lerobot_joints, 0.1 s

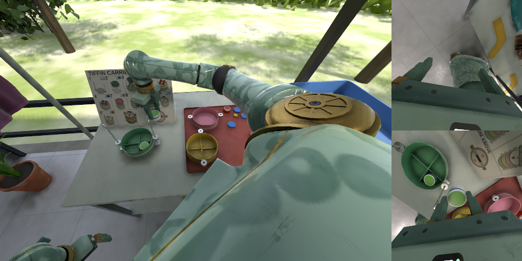R joints 73 42 -64 88 116 -124 66, 526 -261 976, -1 0 -100, 32 -95 0, 44. L joints 2 5 -8 112 55 -136 61, 343 218 769, 0 0 -100, 0 -100 0, 110. Torso joints 355. Base. Head -50 52. Camera 109 -58 1385, 40 -47 -78, -76 -65 0
{"right_j1.pos": 72.9, "right_j2.pos": 41.6, "right_j3.pos": -64.0, "right_j4.pos": 88.3, "right_j5.pos": 115.6, "right_j6.pos": -123.6, "right_j7.pos": 65.9, "right_grip.pos": 40, "left_j1.pos": 1.6, "left_j2.pos": 5.0, "left_j3.pos": -8.3, "left_j4.pos": 112.0, "left_j5.pos": 55.4, "left_j6.pos": -135.9, "left_j7.pos": 61.0, "left_grip.pos": 100, "t1.pos": 355.3, "forward.pos": 0.0, "left.pos": 0.0, "turn_left.pos": 0.0, "pan.pos": -49.6, "tilt.pos": 51.5}

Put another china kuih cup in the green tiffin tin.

{"right_j1.pos": 75.3, "right_j2.pos": 31.5, "right_j3.pos": -64.5, "right_j4.pos": 76.4, "right_j5.pos": 111.8, "right_j6.pos": -122.8, "right_j7.pos": 63.3, "right_grip.pos": 35, "left_j1.pos": 1.6, "left_j2.pos": 5.0, "left_j3.pos": -8.3, "left_j4.pos": 112.0, "left_j5.pos": 55.4, "left_j6.pos": -135.8, "left_j7.pos": 60.9, "left_grip.pos": 100, "t1.pos": 355.3, "forward.pos": 0.0, "left.pos": 0.0, "turn_left.pos": 0.0, "pan.pos": -49.6, "tilt.pos": 51.5}
